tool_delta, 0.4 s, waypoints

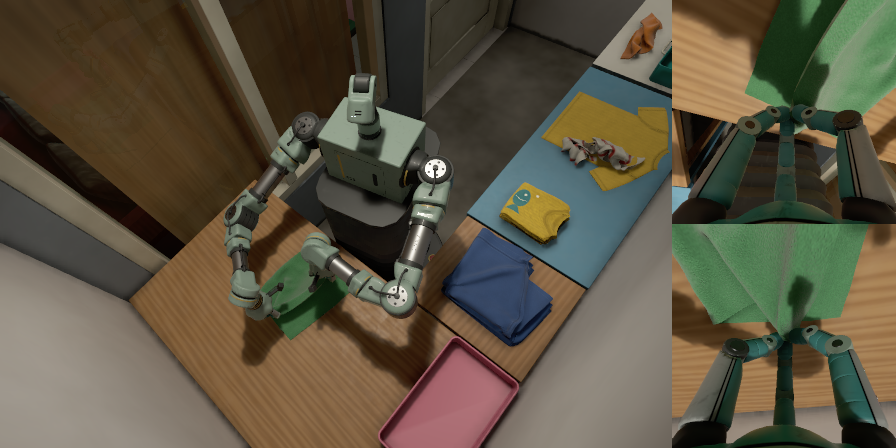R -452 1337 367, -1 100 1, 13 1 -99, 1, tips 0 -8 145, 15 7 145, 0 1 145. L -238 1309 485, -2 100 3, -99 -1 -14, 4, tips 0 19 144, 5 3 146, -5 2 146. Base. Camera 2204, -14 88 45, 99 16 0

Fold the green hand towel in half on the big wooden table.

R485482470502499500526t500524484i469484477m527483473 L468518459498496500527t500480489i465514468m533514469 B500500500
